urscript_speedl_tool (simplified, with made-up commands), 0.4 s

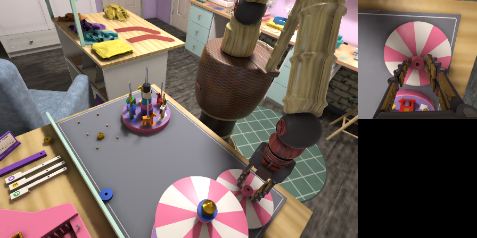R 287 545 274, 0 100 0, 73 0 -68, 44. Camera 618, 8 70 71, 99 -12 0

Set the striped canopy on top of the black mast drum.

speedl(in_tool([0.001, -0.001, 0.013, 0.00, 0.00, 0.00]), a=5)
rq_move(213)
